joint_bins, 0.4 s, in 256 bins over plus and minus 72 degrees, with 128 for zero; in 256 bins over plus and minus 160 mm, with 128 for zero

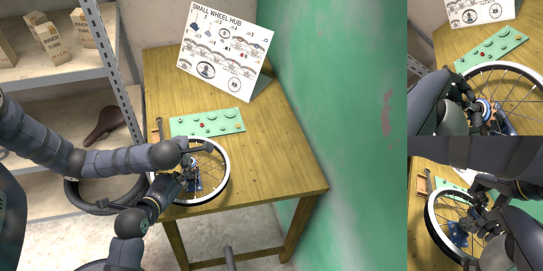R joints 28 11 -68 104 14 -48 20, 404 165 115, 18 29 -94, 50 80 34, 40, tips 15 20 124, 21 75 125, 4 74 126, -12 75 122, -27 77 109. L joints 12 9 -20 108 -29 -115 93, 475 264 110, 14 1 -99, -8 -100 -2, 10, tips 18 -29 107, 18 -65 108, 6 -43 74, -10 -40 66, -22 -39 60. Torso joints 777. Base. Camera 475 -289 897, 6 63 -77, 98 -17 -6

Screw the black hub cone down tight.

128 128 128 128 128 128 128 107 128 128 128 128 128 128 128 128 128 128 128 128 128 128 128 126 132 127 132 132 134 122 15 128 130 128 129 132 128 128 128 128 128 128 128 128 128 128 128 128 128 128
